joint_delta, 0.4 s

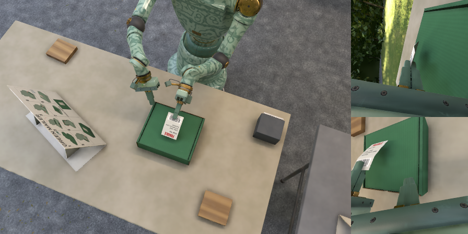R joints 82 4 -46 61 79 -89 51, 715 16 878, 37 46 -81, 33 -88 -35, 0. L joints 48 -5 -15 93 -2 -72 -47, 739 153 895, 93 10 -36, -35 -5 -93, 0. Torso joints 195. Base. Camera 1245 391 2140, -37 -17 -91, -45 89 1

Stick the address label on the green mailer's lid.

R500497501494491511513501 L512490494474486510510500 B500500500
